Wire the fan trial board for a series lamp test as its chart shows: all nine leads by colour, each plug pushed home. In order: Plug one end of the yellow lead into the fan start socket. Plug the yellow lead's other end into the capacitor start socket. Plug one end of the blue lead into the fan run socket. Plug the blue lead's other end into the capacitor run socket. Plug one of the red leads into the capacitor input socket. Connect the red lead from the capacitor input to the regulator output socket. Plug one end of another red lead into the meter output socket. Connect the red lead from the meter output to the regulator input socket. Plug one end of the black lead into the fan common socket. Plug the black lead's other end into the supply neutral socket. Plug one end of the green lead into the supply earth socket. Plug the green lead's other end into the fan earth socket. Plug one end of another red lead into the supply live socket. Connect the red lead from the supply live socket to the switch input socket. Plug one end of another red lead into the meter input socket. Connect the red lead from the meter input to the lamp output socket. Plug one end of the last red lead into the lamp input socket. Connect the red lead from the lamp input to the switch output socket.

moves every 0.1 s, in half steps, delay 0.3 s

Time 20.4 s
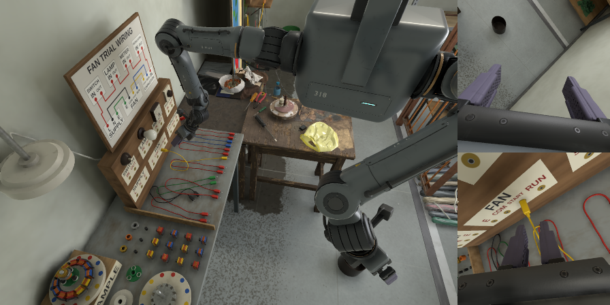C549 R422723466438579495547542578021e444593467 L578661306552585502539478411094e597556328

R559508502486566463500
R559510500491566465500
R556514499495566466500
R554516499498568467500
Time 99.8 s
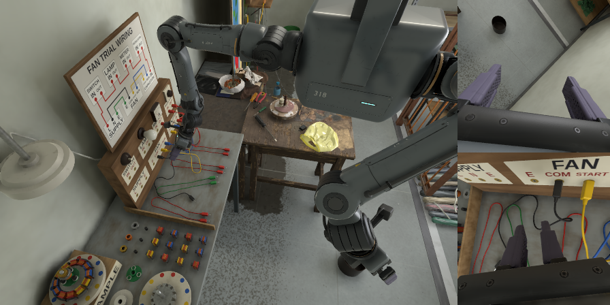C549 R421725444449579467483529594024e446594473 L578661306552585502539478411094e597556328

R533522445488430527500
R528524445493432530500e509554489
R523526448497432530500
R520526451502432531500
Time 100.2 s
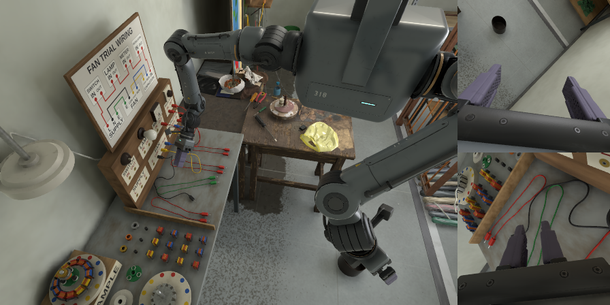C549 R429728433471566431436540566024e449608475 L578661306552585502539478411094e597556328

R519528460508432531500
R515526463509432529500
R513526468510434524500
R511524475511438520500
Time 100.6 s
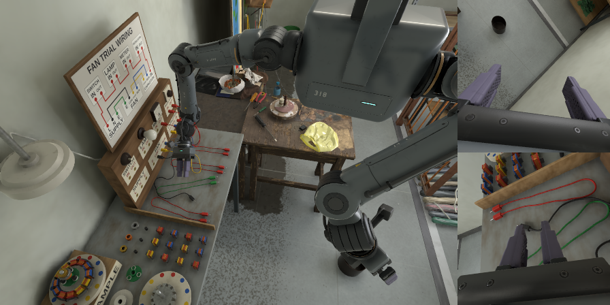C549 R434733422496560420405522522024e450618472 L578661306552585502539478411094e597556328

R507524483509450516500
R504528486506464511500
R506524492504478505500
hold
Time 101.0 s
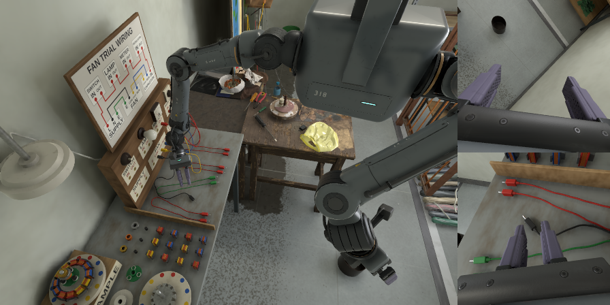C549 R438739415522567429404504474024e449619467 L578661306552585502539478411094e597556328

R498502501
hold
hold
R512510486502504499500
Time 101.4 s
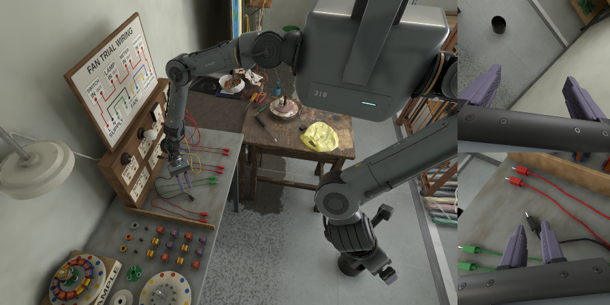C549 R439744412531570436410500456024e449621464 L578661306552585502539478411094e597556328

R520522472502508499500
R520530470500506500500
R514530479
R505524488
